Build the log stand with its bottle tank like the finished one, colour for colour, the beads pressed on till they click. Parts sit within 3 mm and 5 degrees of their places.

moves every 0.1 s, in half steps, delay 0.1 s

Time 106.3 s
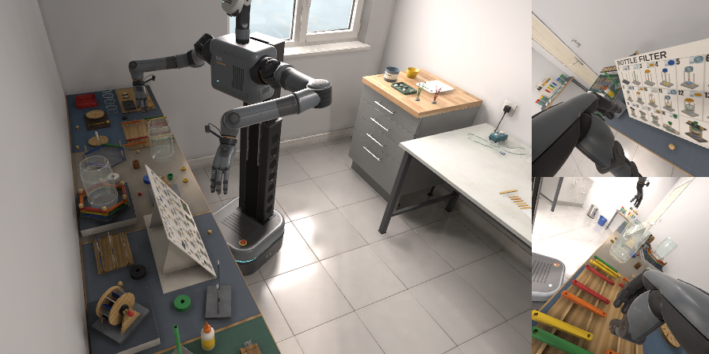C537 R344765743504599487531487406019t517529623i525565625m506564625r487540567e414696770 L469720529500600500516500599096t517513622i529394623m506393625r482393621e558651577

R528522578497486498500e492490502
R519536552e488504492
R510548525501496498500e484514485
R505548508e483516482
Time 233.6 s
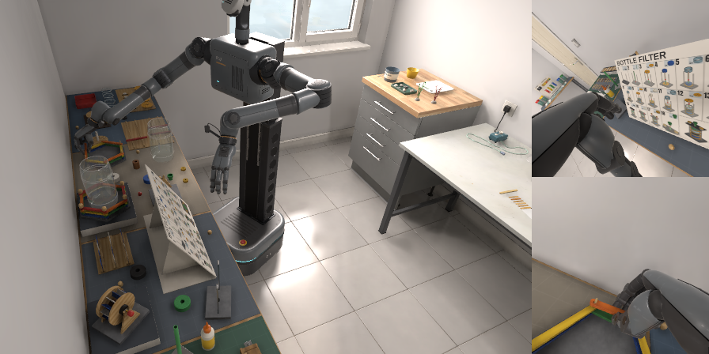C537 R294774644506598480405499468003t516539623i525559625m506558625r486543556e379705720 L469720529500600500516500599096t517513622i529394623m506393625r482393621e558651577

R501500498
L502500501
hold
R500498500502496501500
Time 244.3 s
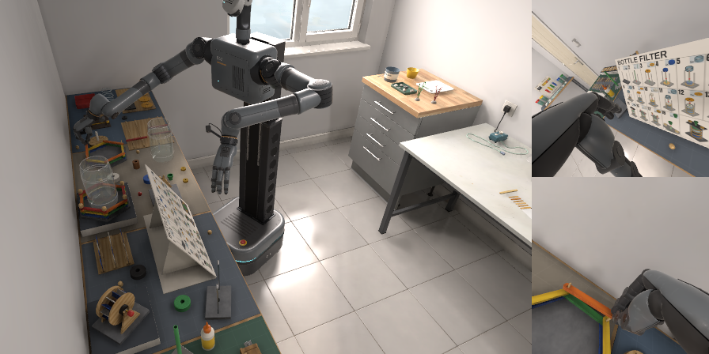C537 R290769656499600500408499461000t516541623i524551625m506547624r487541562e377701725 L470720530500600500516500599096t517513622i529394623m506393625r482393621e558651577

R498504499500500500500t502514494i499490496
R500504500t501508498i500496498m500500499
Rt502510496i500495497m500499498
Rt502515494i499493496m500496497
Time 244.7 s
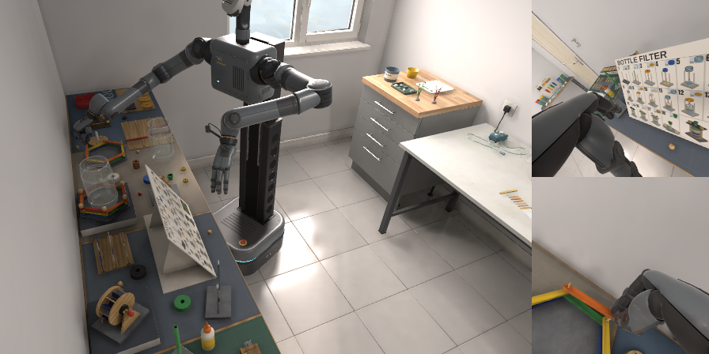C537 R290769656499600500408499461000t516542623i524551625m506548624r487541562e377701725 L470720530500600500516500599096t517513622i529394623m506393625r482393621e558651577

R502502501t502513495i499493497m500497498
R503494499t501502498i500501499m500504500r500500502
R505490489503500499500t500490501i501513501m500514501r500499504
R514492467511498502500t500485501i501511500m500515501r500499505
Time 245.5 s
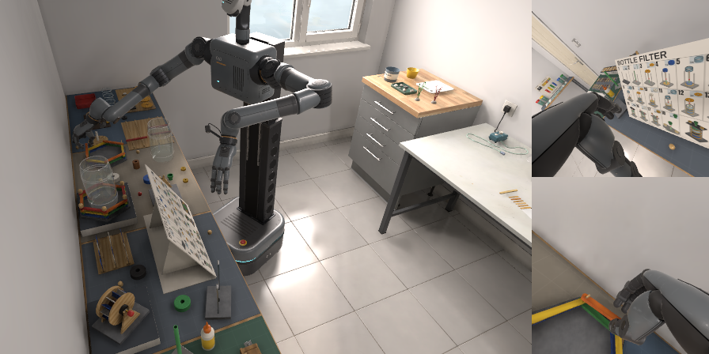C537 R295768645496599511408501460021t517528624i525565625m506566624r487540567e376702719 L470720529500600500516500599096t517513622i529394623m506393625r482393621e558651577

R514512464508498503500
R513516473
R510516480
R509514482
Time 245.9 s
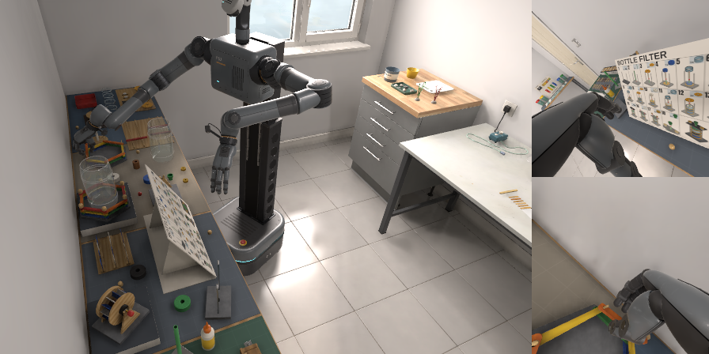C537 R298771638494599516409502459023t517527624i525566625m506566624r487540567e376704711 L470720529500600500516500599096t517513622i529394623m506393625r482393621e558651577

R504510486
R502506494
hold
hold
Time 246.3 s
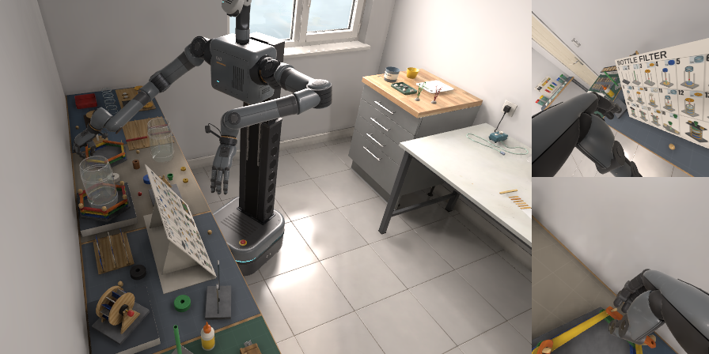C537 R298773635494599516409501459023t517527624i525566625m506566624r487540567e377705708 L470720529500600500516500599096t517513622i529394623m506393625r482393621e558651577

hold
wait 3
R499504502
R496508502
R497510501
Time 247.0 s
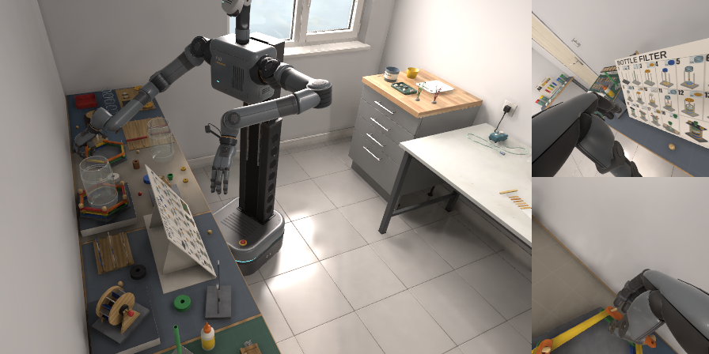C537 R298773636494599516409501459023t517527624i525566625m506566624r487540567e377705708 L470720529500600500516500599096t517513622i529394623m506393625r482393621e558651577

R497510501
R497508501
R498508499
hold
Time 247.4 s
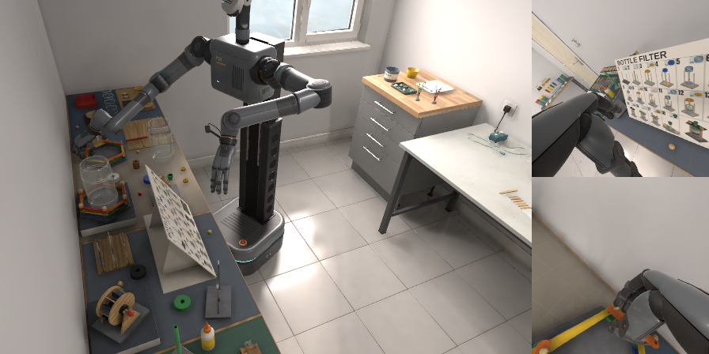C537 R297775636494599516409501459023t517527624i525566625m506566624r487540567e378705707 L470720529500600500516500599096t517513622i529394623m506393625r482393621e558651577

hold
hold
R499500502t500507500i500495500m500496501
hold
Rt500507500i499495500m500495500
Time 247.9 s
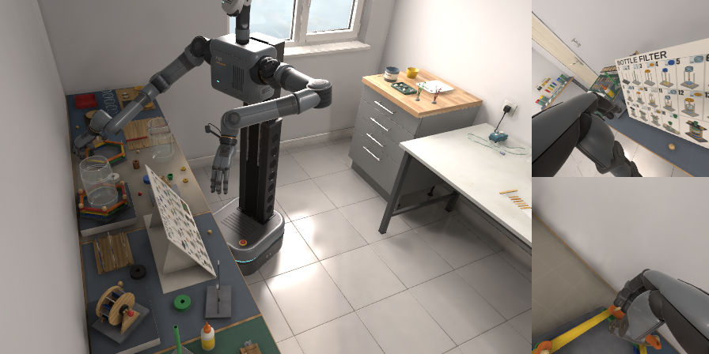C537 R297776636494599516409501459020t517529624i525565625m506565624r487540567e378706706 L470720529500600500516500599096t517513622i529394623m506393625r482393621e558651577

Rt500506500i499495500m500494500
Rt500501500i499495500m500494500
Rm500494500
Rt501510497i500496498m500497498r500500499
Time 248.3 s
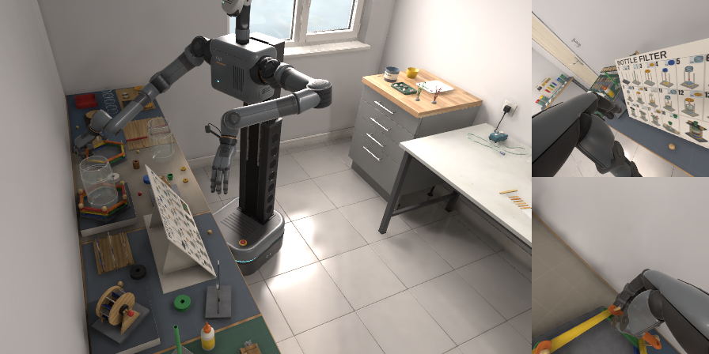C537 R297776636494599516409501459009t516534624i525559625m506559625r487540567e378706706 L470720529500600500516500599096t517513622i529394623m506393625r482393621e558651577

Rt503525491i499490496m500491495r500500497
Rt505537482i499484493m500485491
Rt506539480i498481492m500483490r500500497
Rm500482490r500500497
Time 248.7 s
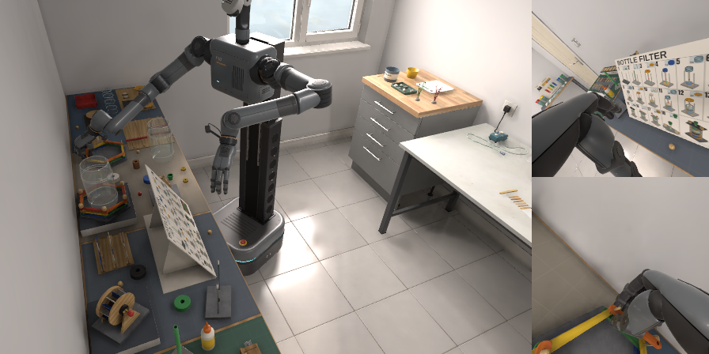C537 R297776636494599516409501459005t516537624i525558625m506558625r487540565e378706706 L470720529500600500516500599096t517513622i529394623m506393625r482393621e558651577

Rr500500497
Rr500500497
Rr500500497
hold
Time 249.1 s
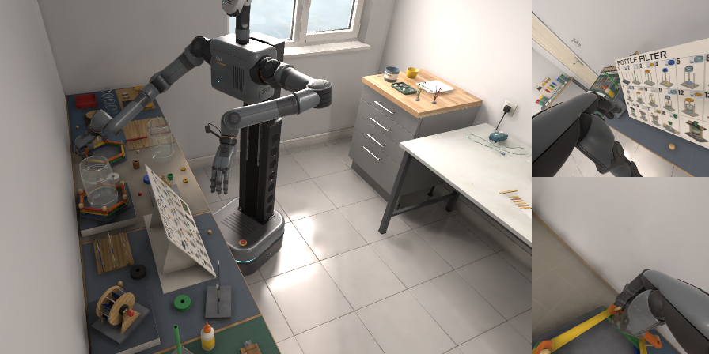C537 R297776636494599516409501459004t516537624i524558625m506557625r487540561e378706706 L470720529500600500516500599096t517513622i529394623m506393625r482393621e558651577

Rr500501498
hold
hold
R499498502497500501500r500501499
R499496502496500500500
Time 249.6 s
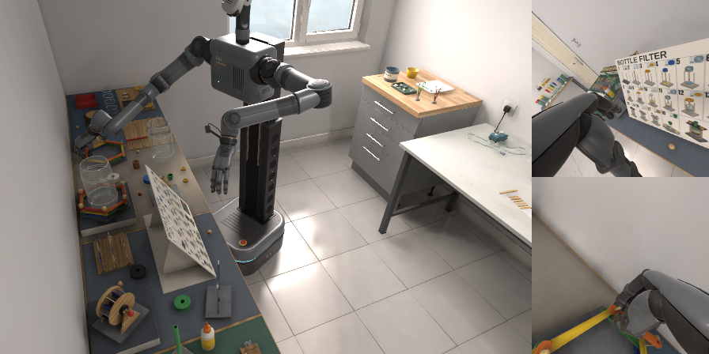C537 R297776636494599516409501459004t516537624i524558625m506557625r487541558e378706706 L470720529500600500516500599096t517513622i529394623m506393625r482393621e558651577

R499496502494500498500
R499494502492500497500t507537480r500501499
R499494502491500496500
R499496502493500496500
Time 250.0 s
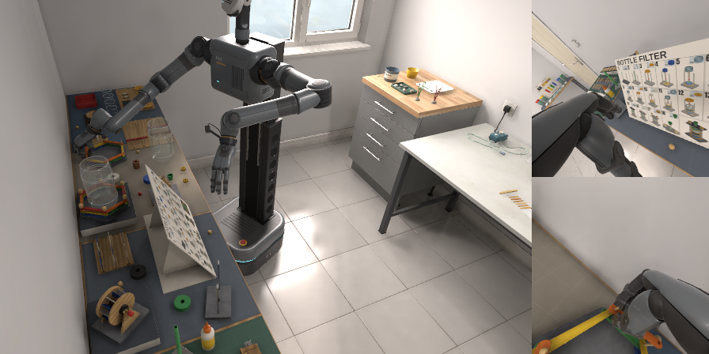C537 R297775636496599511409500459004t516537623i525558625m506558625r486542557e378706708 L470720529500600500516500599096t517513622i529394623m506393625r482393621e558651577

R500498500495500497500
R500498500494500498500
hold
hold
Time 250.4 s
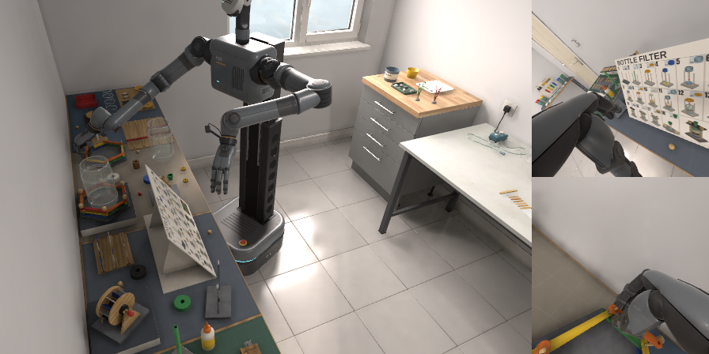C537 R297775636498600506409500459004t516537623i525558625m506558625r486543556e378706710 L470720529500600500516500599096t517513622i529394623m506393625r482393621e558651577

hold
hold
Rt507536481i498480491
hold
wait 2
